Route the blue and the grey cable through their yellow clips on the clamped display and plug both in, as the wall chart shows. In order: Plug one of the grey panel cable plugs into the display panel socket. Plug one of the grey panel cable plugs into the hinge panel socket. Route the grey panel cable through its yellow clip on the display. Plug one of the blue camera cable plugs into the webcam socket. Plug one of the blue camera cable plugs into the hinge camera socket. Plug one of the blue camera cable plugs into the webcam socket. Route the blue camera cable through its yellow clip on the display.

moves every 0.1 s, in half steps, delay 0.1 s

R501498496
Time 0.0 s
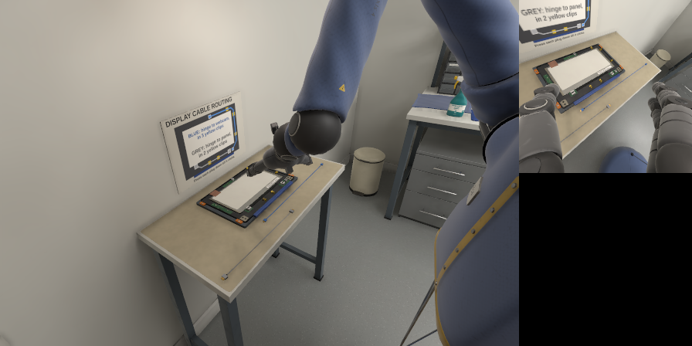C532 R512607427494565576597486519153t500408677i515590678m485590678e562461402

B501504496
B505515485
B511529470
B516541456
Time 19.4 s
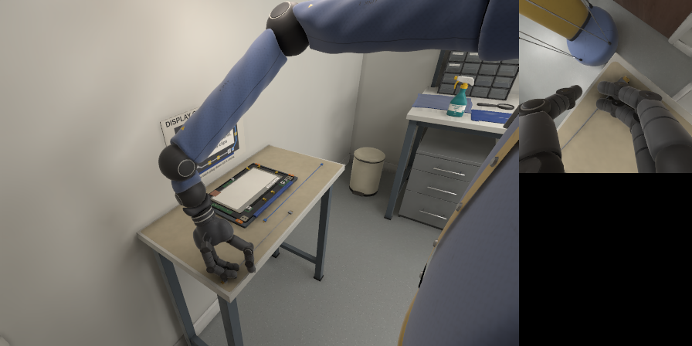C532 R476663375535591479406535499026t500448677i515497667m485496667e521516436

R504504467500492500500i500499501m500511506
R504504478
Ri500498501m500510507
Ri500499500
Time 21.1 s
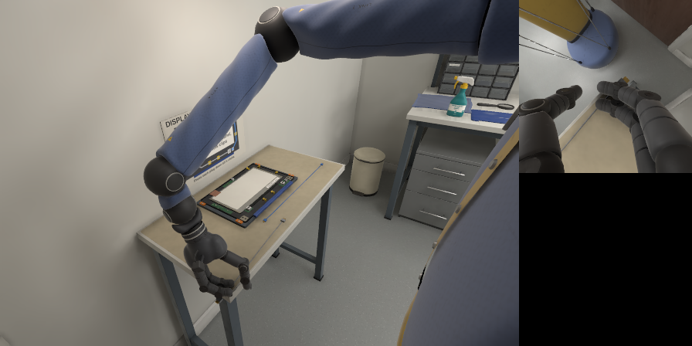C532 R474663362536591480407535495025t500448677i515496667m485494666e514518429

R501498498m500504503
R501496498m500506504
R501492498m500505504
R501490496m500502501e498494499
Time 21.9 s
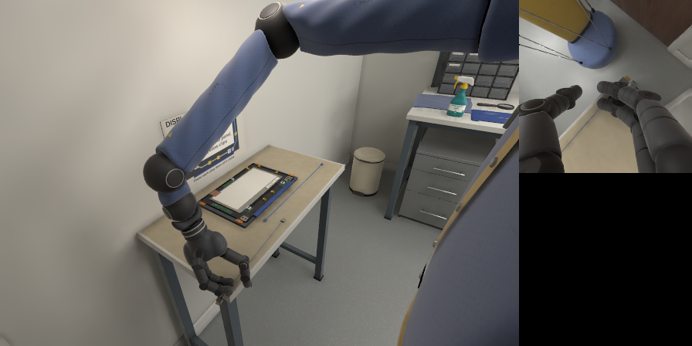C532 R474660362535591480407535495026t500448677i515496667m485497667e514515430

R510470495
R510468495
R508474495
hold
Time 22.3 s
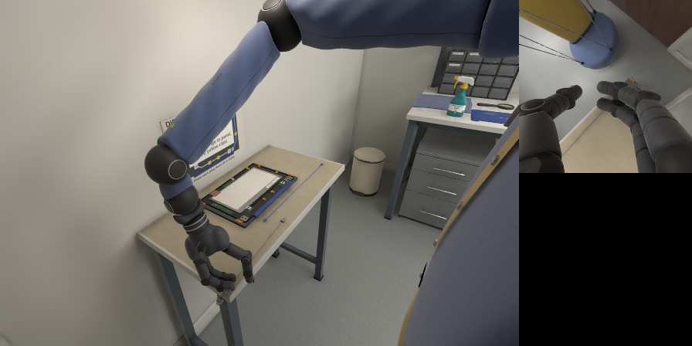C532 R476654362535592480406535495026t500448677i515496667m485497667e516511432

hold
hold
Rt500510500m500520509
hold
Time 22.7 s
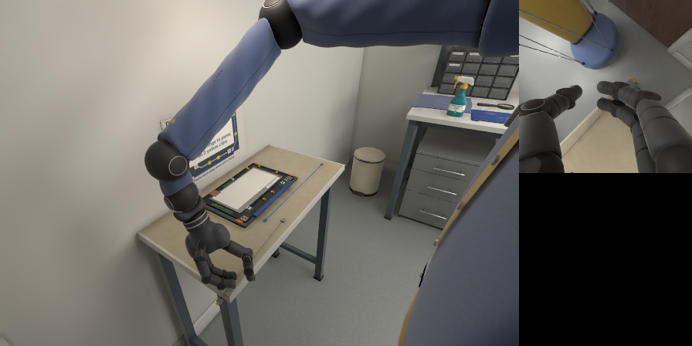C532 R477654361535591480407535495026t500448677i515496667m485497667e516511432

Rm500519508
Rt500503500m500517504
Rm500516502
Rm500516502
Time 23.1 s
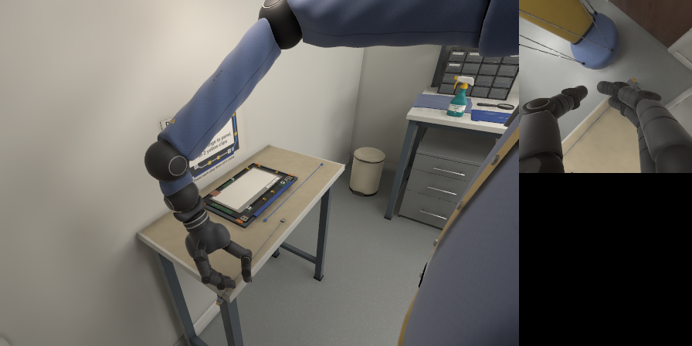C532 R477654361536591480407535495028t500458677i515496667m485520677e516511432

Rm500516501
Rm500512500
Rm500508500
hold
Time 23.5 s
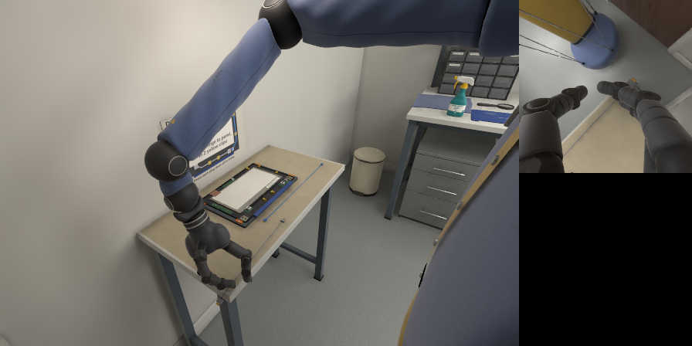C532 R477654361536591480407535495036t500458677i515496667m485537678e516511432

hold
R502500494499508513500
R505500493499516525500
R508500497499520532500
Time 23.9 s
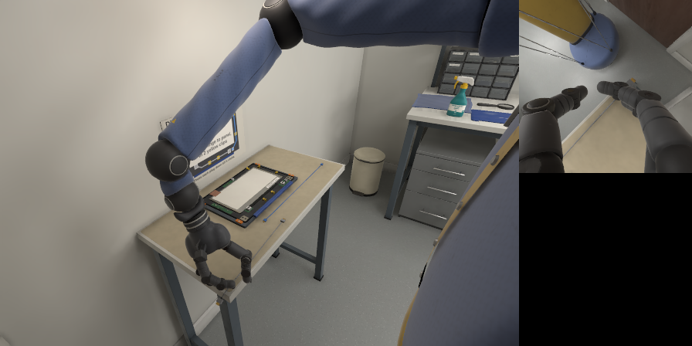C532 R476654361532592480405532497038t500458677i515496667m485540678e519512434

R505500493500520532500e571512560
R503502493500520532500e570516553
R502502490499520532500e570520551
R503500493498520533500e577524551
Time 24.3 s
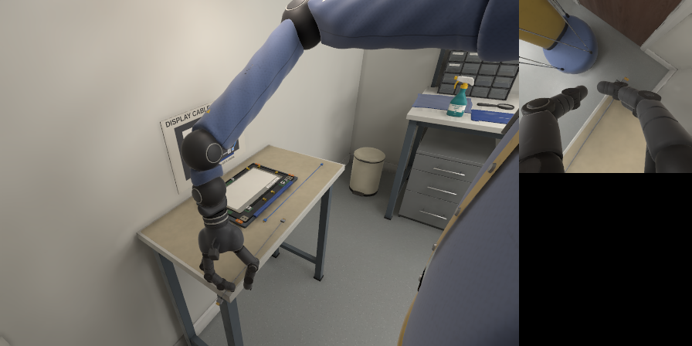C532 R477655360508597477401511510038t500458677i515496667m485540678e532514446

R505506491499520532500
R505502493500520532500
R503504493500520534500
R503504493500520534500
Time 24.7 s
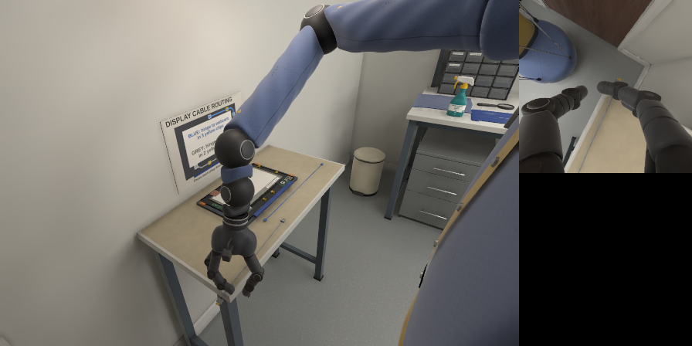C532 R477656359483596477404489524038t500458677i515496667m485540678e546520454

R504504491498520533500
R504504491498520533500
R503506493500520534500e580572520
R504506491500520534500e582576517
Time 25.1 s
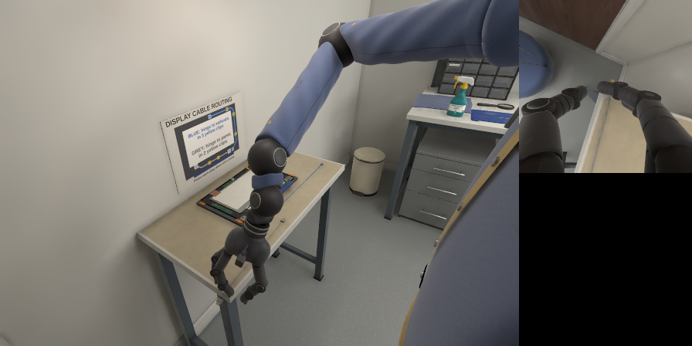C532 R476656358458589481413467537038t500458677i515496667m485540678e560532460

R502506490500520534500
R502504490500520534500
R503504493500520532500
R503506493499518532500
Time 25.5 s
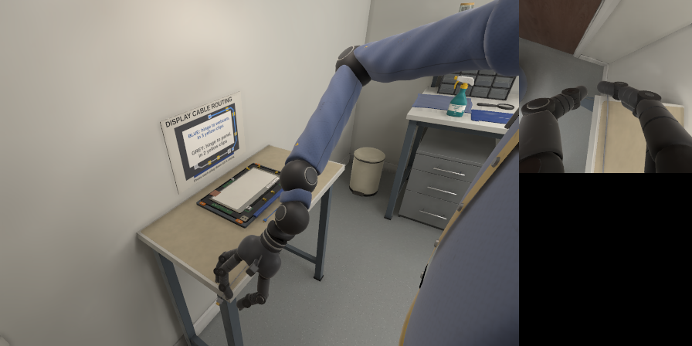C532 R476657357438577488429449548038t500458677i515496667m485540678e575548462

R501506492499516530500e568598479
R500506494501516530500e553600469
R500506494501518530500
R500508494501518530500
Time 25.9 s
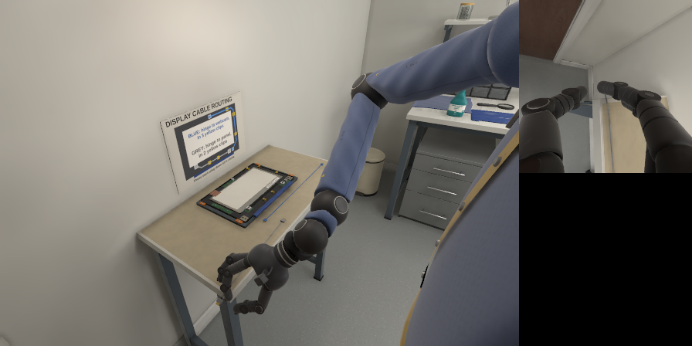C532 R476658356422562497448437557038t500458677i515496667m485540678e589572456

R501506492502520533500
R501506492502520535500
R501506492502520535500e543618422
R500506494503518531500e552610421
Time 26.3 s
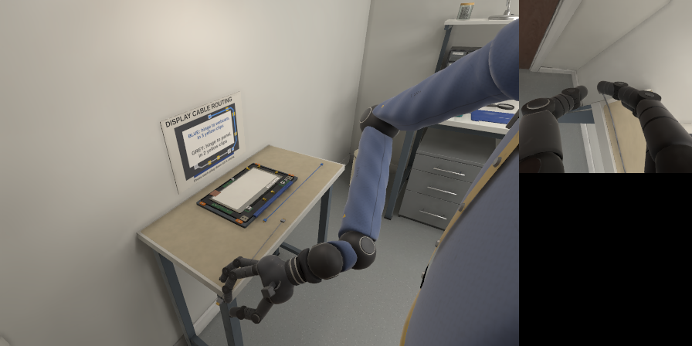C532 R476659355411545508469428563038t500458677i515496667m485540678e596594444

R503506493502514522500
R502502494503510514500
hold
hold
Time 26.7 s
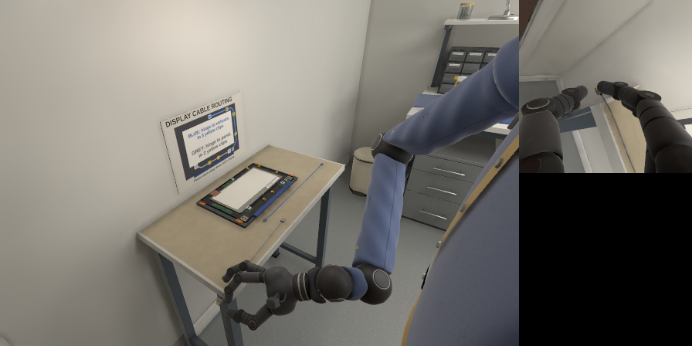C532 R476660354407534515483425564038t500458677i515496667m485540678e601604436

R499498497
hold
R498498499
R492502503502498501500
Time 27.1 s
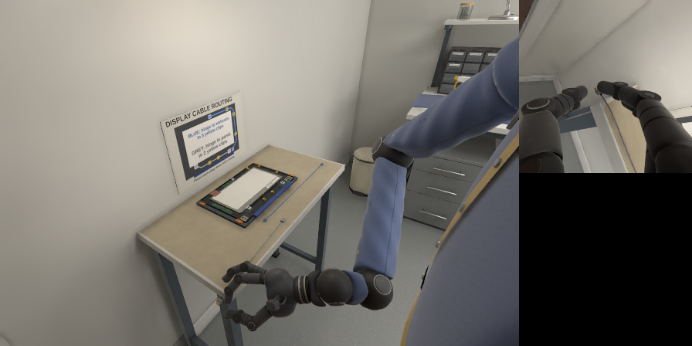C532 R476660354407533516484424563038t500458677i515496667m485540678e601605435

R484506507503498499500
R481508510505496498500
R481508510505496498500
R483508511503496497500
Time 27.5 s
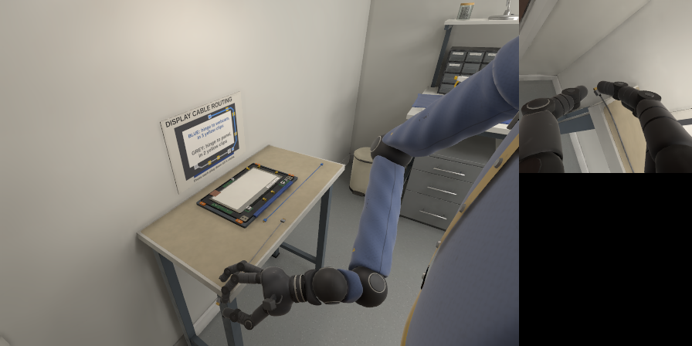C532 R473662357407533515483423561038t500458677i515496667m485540678e599603436

R486506508
R487504506503498499500
R489502506e490486509
R492502505
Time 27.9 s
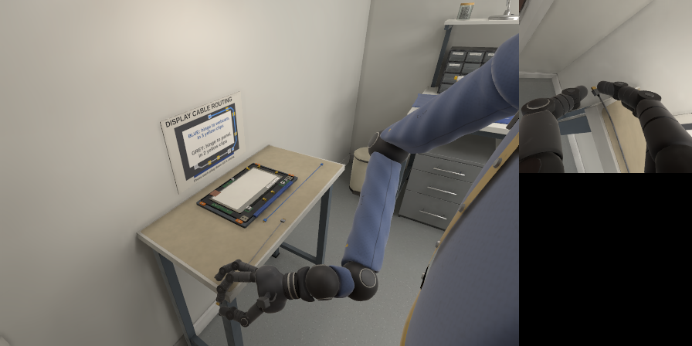C532 R471663358407534514481422560038t500458677i515496667m485540678e598602437

R492502503
R496502500
hold
hold
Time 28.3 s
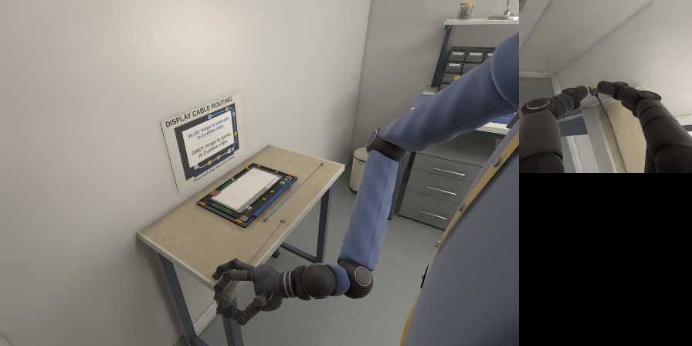C532 R469664360407534514481422560038t500458677i515496667m485540678e597601438

hold
R500500500
R500504500
hold
R501500498
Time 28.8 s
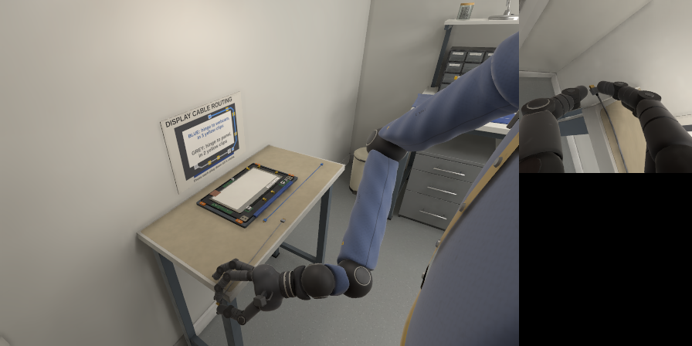C532 R469665360407534514481422560038t500458677i515496667m485540678e597600438

hold
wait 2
R501502498
R501504498
hold
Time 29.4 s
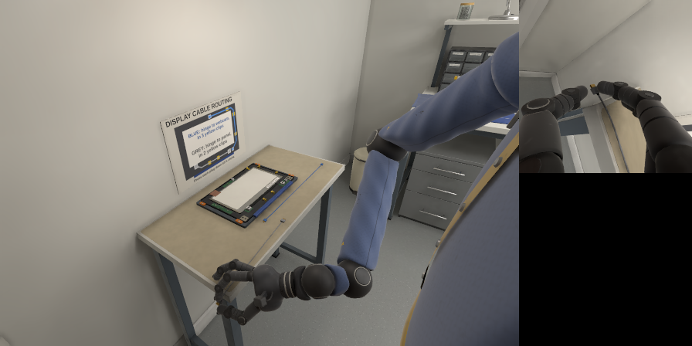C532 R469665360407534514481422560038t500458677i515496667m485540678e597601438

R501500498
hold
hold
hold
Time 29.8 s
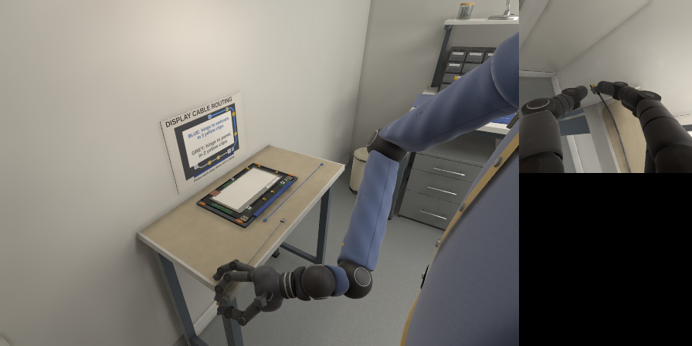C532 R469666360407534514481422560038t500458677i515496667m485540678e597601438

Rt500518500
hold
hold
hold
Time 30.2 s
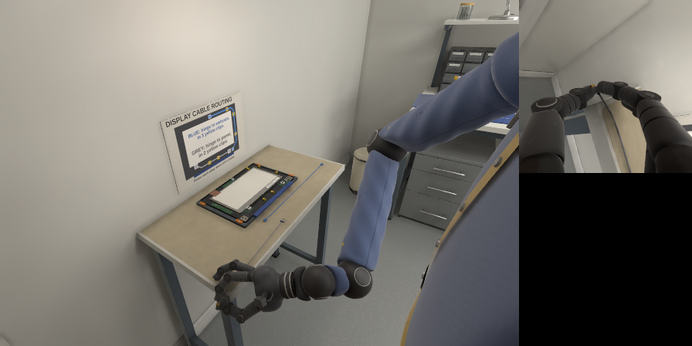C532 R469666360407534514481422560023t500472677i515496667m485540678e597601438

Rt500503500
Rt500503499
Rt500504499i500499500
hold
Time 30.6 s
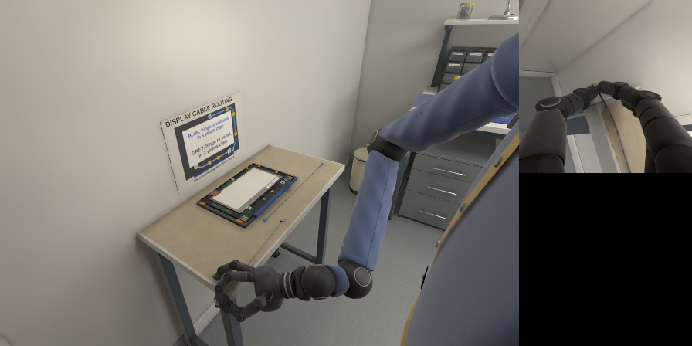C532 R469666360407534514481422560020t500476677i515497667m485540678e597601438

hold
R499494491i500498499
R497492486t500501499i500497498
R496494488
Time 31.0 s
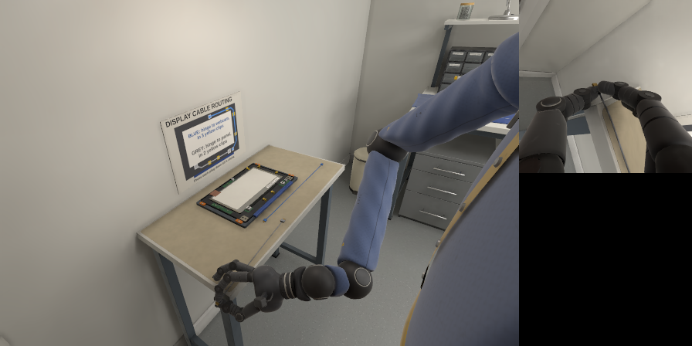C532 R469665360407534514481422560019t500477676i515497668m485540678e597601438

hold
hold
hold
Rt500514500i500501500
Rt500514501i500501501
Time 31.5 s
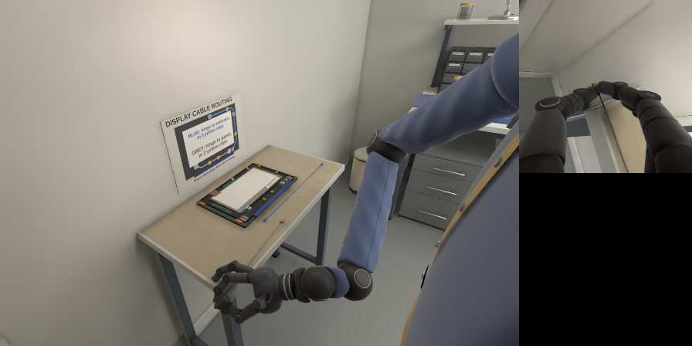C532 R468665359407534514481422560019t500477676i515496667m485540678e597602437

hold
Ri500496499
Ri500491495
Ri500486492
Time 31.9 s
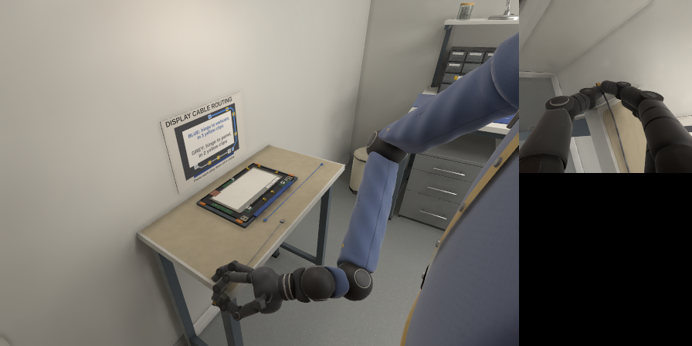C532 R468665359407534514481422560014t500485679i515501670m485540678e597602437

hold
hold
Ri500496498
Ri500494496
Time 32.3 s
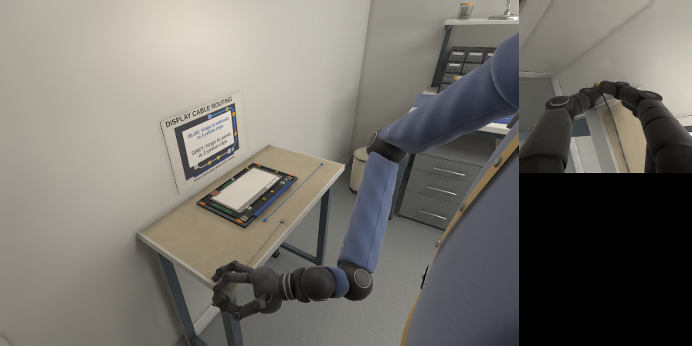C532 R468665359407534514481422560013t500484679i515499669m485540678e597602437

Ri500491494
Ri500488492
R501494496503498499500i500486490
R515470495508490495500i500483489e502468529
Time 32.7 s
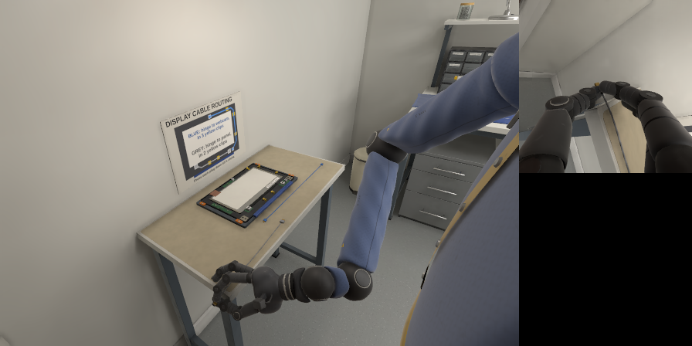C532 R468665359407534514481422560013t500484679i515499668m485540678e597602437

R529446492516482491500e508442550
R535432492521476489500e513426561
R537432493523474490500i500500501e520422559
R536434495523474490500e545430556
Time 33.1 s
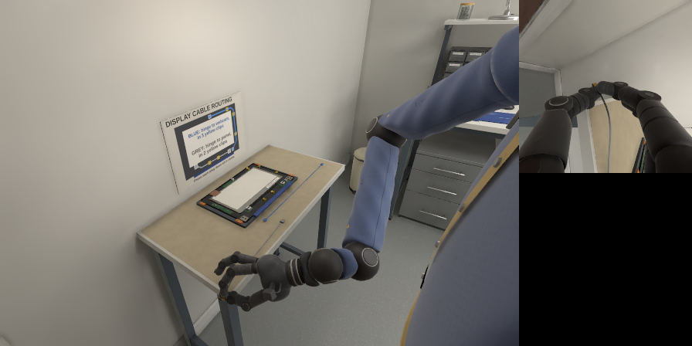C532 R474654357408538506469417547013t500482680i515496666m485540678e598593445

R535436498521474489500i500501501e554426555
R536442507520472488500i500498500
R535446514520472486500i500496500
R534452517520472486500i500494499e540388558
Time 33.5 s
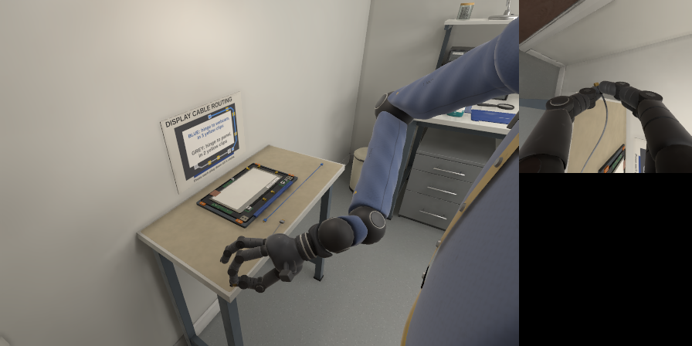C532 R482641358412546495454415524013t500484679i515498668m485540678e607573459

R535454520520470486500i500492498e553390551
R537454521518470486500e545378550
R537454521519472484500
R534456522519472484500
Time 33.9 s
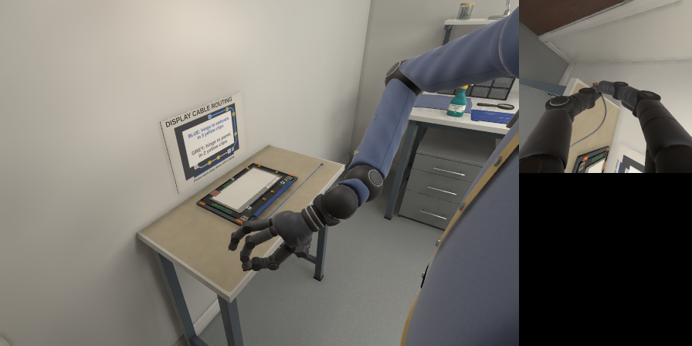C532 R489633362417554487445417505014t500483680i515497668m485540678e614557466

R534456522519472484500e526380532
R536454523519472484500e538396523
R537456521519472484500
R534456522519472484500
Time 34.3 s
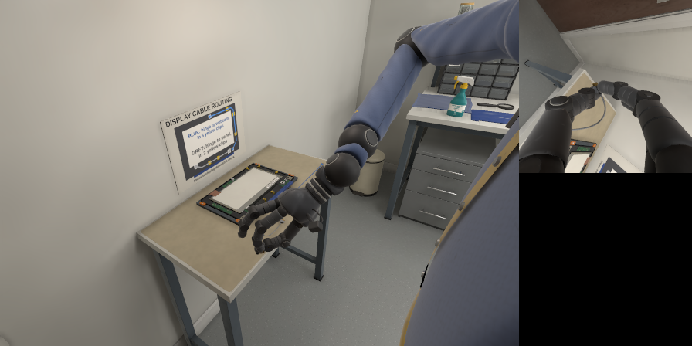C532 R497625367426564480438423483014t500482680i515497669m485540678e619536472

R534456524519472484500
R534460524521472485500
R534466524520472486500
R532476527521472491500e523430500
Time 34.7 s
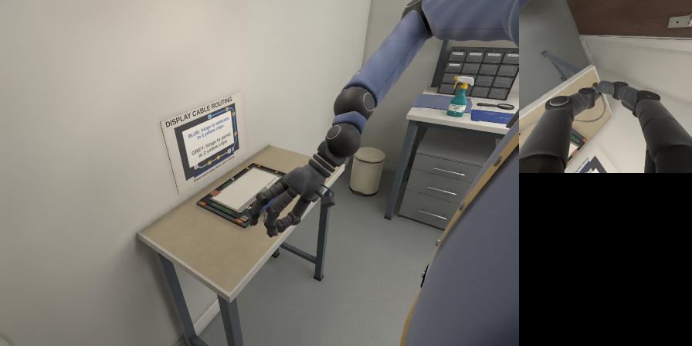C532 R504616372436573476438433460014t500482680i515497669m485540678e621516474

R533486532521472495500
R532494534521472502500e568490496
R531502536520472503500
R531506536519472505500
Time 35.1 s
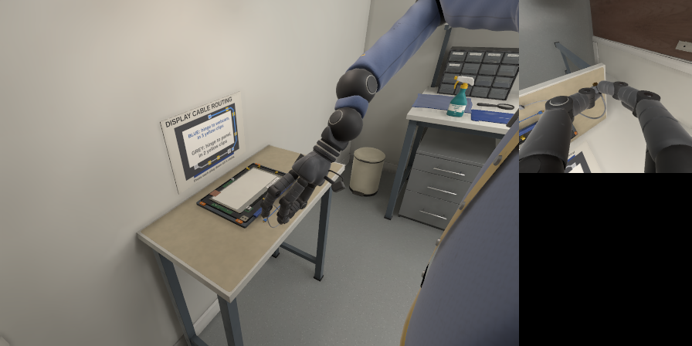C532 R511615379442577475447441439014t500482680i515497669m485540678e629507474

R529506537519470505500
R529506537519472507500
R531506538519472507500e580510486
R531506536519472507500
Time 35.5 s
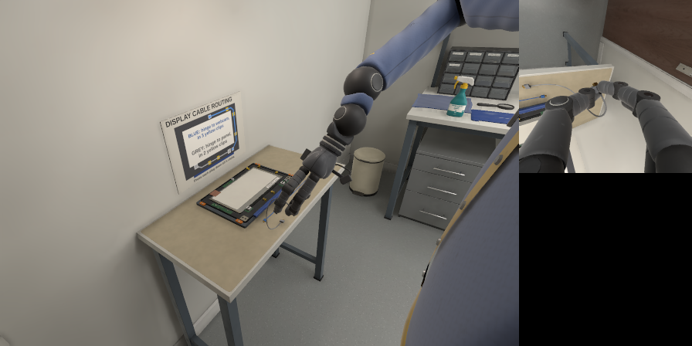C532 R517616387444578474464448422014t500482680i515497669m485540678e643507472

R531506536521472506500
R529506537521472506500
R529506537519472507500
R529506535519472507500
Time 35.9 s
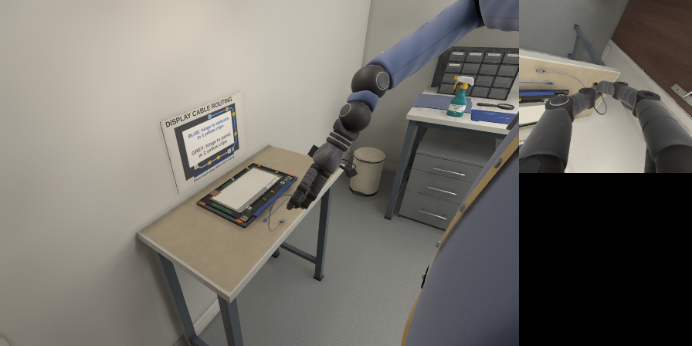C532 R525618397445579473487460409014t500482680i515497669m485540678e659509468

R531506536519472507500
R528506532519474505500e557516479
R523504528516478504500e551514483
R518504520512484502500e531506486
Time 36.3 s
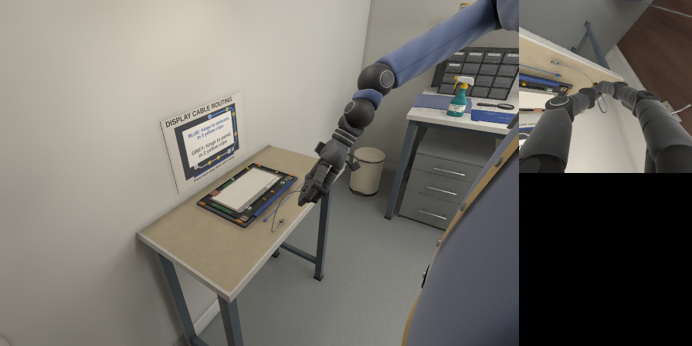C532 R530620403447580473504471404014t500482680i515497669m485540678e668510465

R509502510507490503500e523500492
R504500501
hold
hold
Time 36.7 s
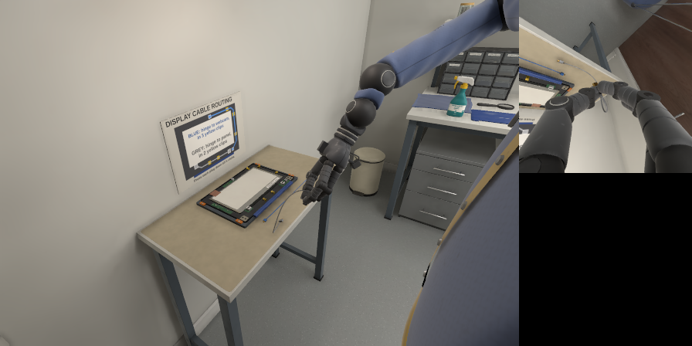C532 R532620406447580473511475404014t500482680i515497669m485540678e672511464

hold
hold
hold
hold
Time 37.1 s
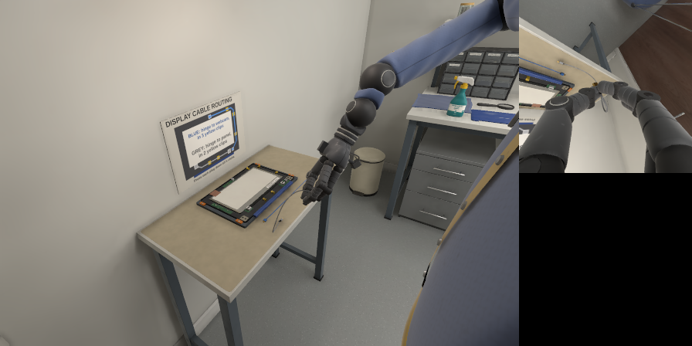C532 R532620406447580473511475404014t500482680i515497669m485540678e672511463

hold
hold
hold
hold
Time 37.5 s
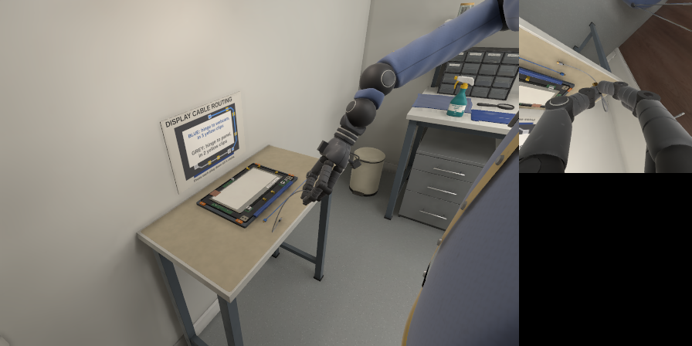C532 R532620406447580473511475404014t500482680i515497669m485540678e672511464

hold
hold
hold
hold
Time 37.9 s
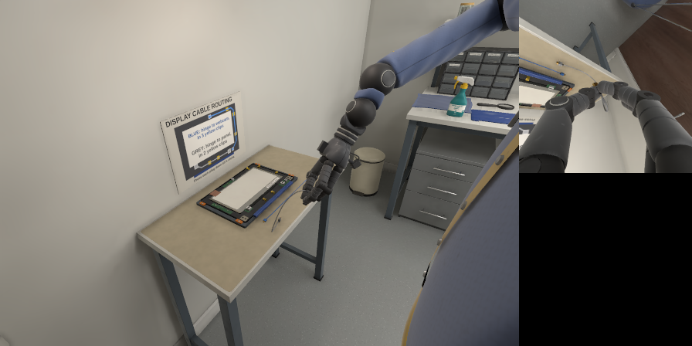C532 R532620406447580473511475404014t500482680i515497669m485540678e672511464

hold
hold
hold
hold
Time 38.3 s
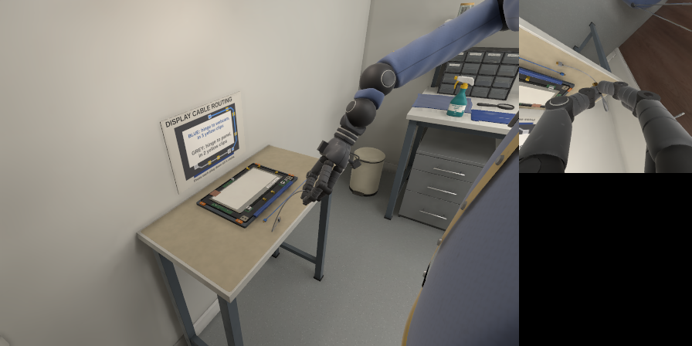C532 R532620406447580473511475404014t500482680i515497669m485540678e672511464

hold
hold
hold
hold
